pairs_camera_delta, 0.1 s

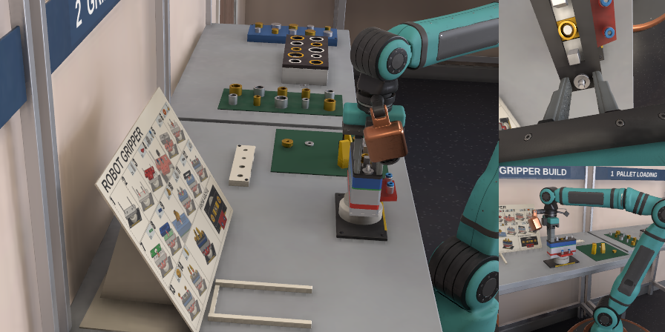R 227 1 1519, -3 90 43, 100 6 -6, 31. Camera 798, 3 -90 -43

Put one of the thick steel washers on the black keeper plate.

position x=+0 y=-12 z=-3 rotation rx=+0.0 ry=+0.0 rz=+0.1
